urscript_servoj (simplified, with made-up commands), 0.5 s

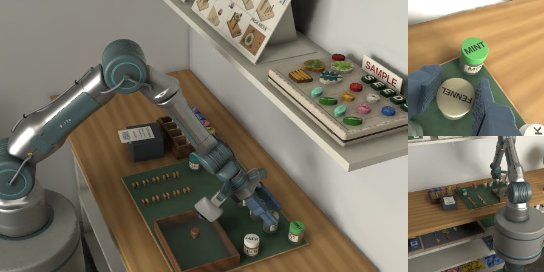R joints 51 44 105 -112 23 -42, 397 -594 76, 10 -70 -71, -99 -12 -1, 41. Torso joints 180. Base. Camera -811 -1006 1201, 74 39 -56, 47 -88 1
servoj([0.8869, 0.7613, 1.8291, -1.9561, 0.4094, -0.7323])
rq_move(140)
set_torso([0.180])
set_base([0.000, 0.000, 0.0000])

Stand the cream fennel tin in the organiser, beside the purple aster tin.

servoj([0.8092, 0.6220, 1.8630, -1.6360, 0.4289, -1.0118])
rq_move(154)
